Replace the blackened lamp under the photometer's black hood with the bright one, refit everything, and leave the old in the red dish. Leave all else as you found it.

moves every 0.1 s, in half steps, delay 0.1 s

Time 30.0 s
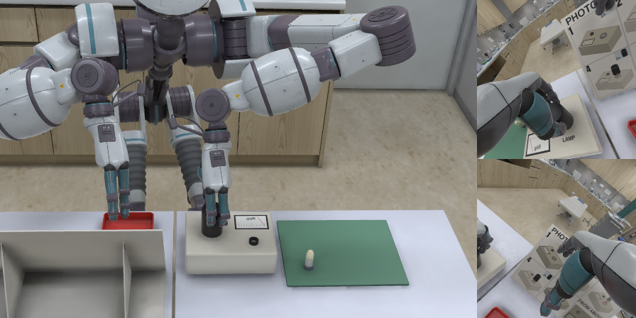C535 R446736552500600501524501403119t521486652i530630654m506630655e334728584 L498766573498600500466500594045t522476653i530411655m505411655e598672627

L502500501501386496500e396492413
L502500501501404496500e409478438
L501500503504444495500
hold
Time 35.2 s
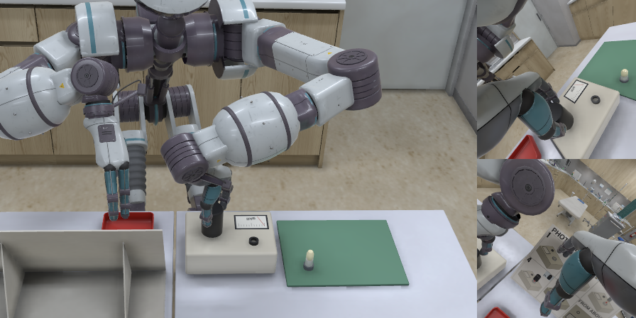C535 R446736552500600501524501403119t521486652i530630654m506630655e334728585 L499766573500600500461500408049t521478653i530409655m506409655e578688603

Li500506500m500502500
Lt501494499i500502499
Lt501486498i500505499m500502499
Lt501480497i500509498m500505498
L500500500500492500500t501481497i500510498
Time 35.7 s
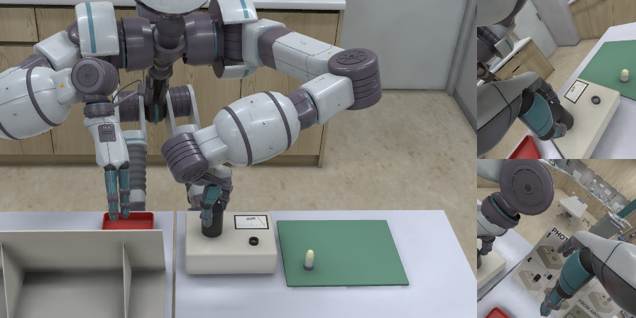C535 R446736552500600501524501403119t521486652i530630654m506630655e334728585 L499766573500600500461500408046t521478653i530411655m506411655e578688603

Re501500498 L499500502500454500500t501481497i499512498m500507498e522498516
L501500504499412502500e547500535
L501500504499390502500e566506549
L499498502499386502500e573508558
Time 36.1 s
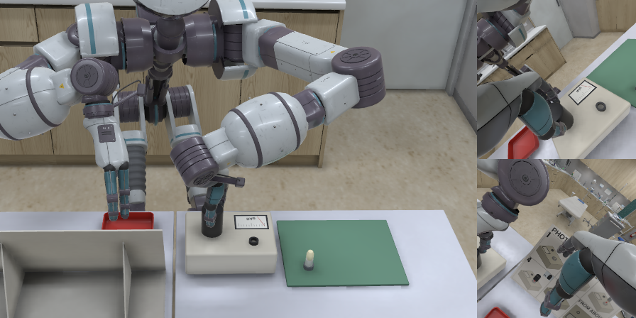C535 R446736552500600501525501403119t521486652i530630654m506630655e334728584 L499766574501600500491500400044t521476653i530412655m505411654e582688607

L499498502499384502500e581504572
L497500501499384502500e584494583
L497500501499384504500e576486587
L497498501499386504500e571478591
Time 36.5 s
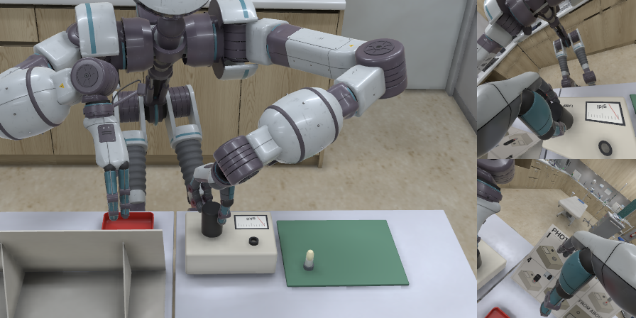C535 R446736552500600501525501403119t521486652i530630654m506630655e334728585 L499766574502600500568498426044t521476653i530412655m505411654e597688620

L498498499499394504500e559468587
L498500499499400504500e543452580
L498498499497412503500
L500498500497426503500e504430550
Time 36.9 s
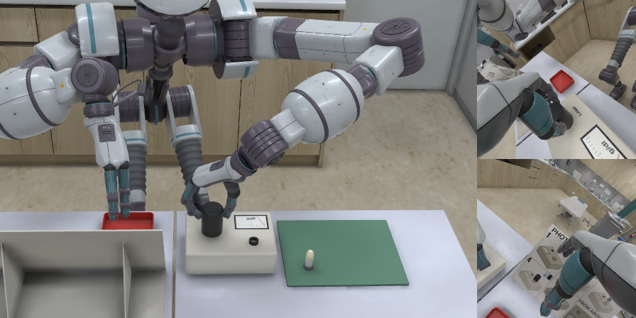C535 R446736552500600501524501403119t521486652i530630654m506630655e334728585 L498766574501600501600499495044t521476653i530412655m505411654e608680636

L498500499497436501500e482408534
L498500499497440501500
L498500499498448499500e439378513
L501500498498458499500e442400508
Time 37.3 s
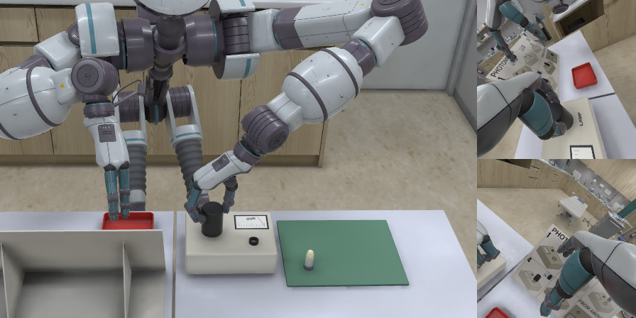C535 R446736552500600501524501403119t521486652i530630654m506630655e334728584 L498766574500600501590500543044t521476653i530412655m505411654e605662644

L500500500498466499500e464442507
L500500500500466500500e492480506
L500500500500466500500e510512501
L500500500500466500500e527538501
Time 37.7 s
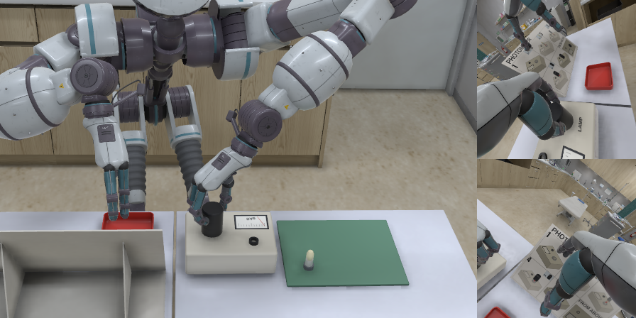C535 R446736552500600501524501403119t521486652i530630654m506630655e334728584 L498766574500600500575500566044t520476653i530412655m505411654e598649645

L500502500501458498500e544568496
L500502500501442498500e546594484
L500502500498428499500e536606468
L503502499498418499500e515600450
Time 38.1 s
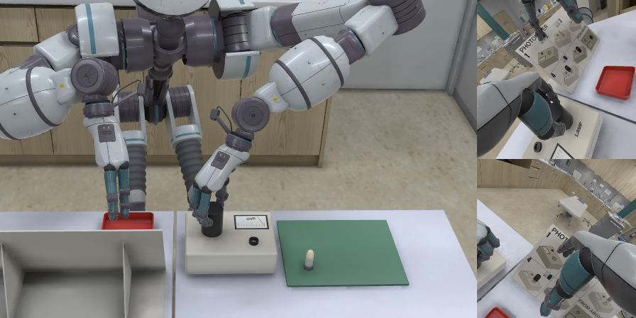C535 R446736552500600501524501403119t521486652i530630654m506630655e334728584 L498765574500600501550499586044t520476653i530412655m505411654e605661644

L503502499501412498500
L503502499501408498500
L502502501501400496500e415484406
L503502499501392496500e396476400
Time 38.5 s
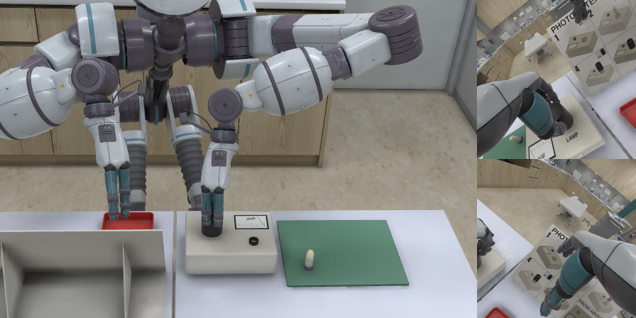C535 R446736552500600501524501403119t521486652i530630654m506630655e334728584 L498765573498600500491500600044t521476653i530411655m505411654e602673632

L503502499502386494500
L502500501504390495500e395484416
L501496503504426495500e426478450
L501490503
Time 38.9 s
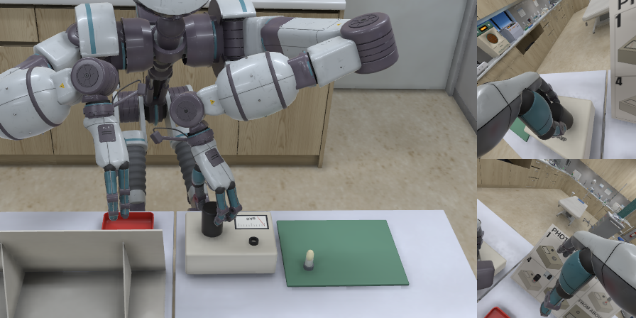C535 R446736552500600501524501403119t521486652i530630654m506630655e334728584 L498765572498600499423499564044t521476653i530411655m505411654e583670614

L501490503501494496500
hold
hold
hold
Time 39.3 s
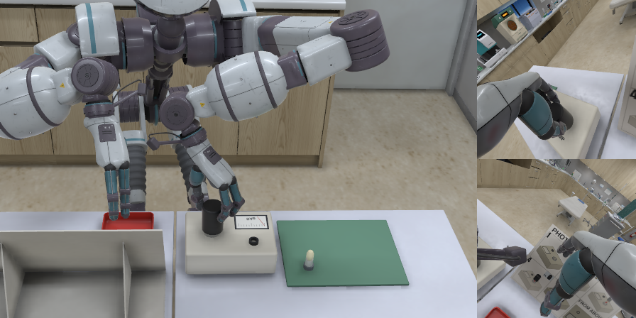C535 R446736552500600501525501403119t521486652i530630654m506630655e334728584 L498764573500600499415500553044t521476653i530411655m505411654e579668611

L500486500500500500500
L500470500497500501500e504478514
L498448499
L504434501497502501500
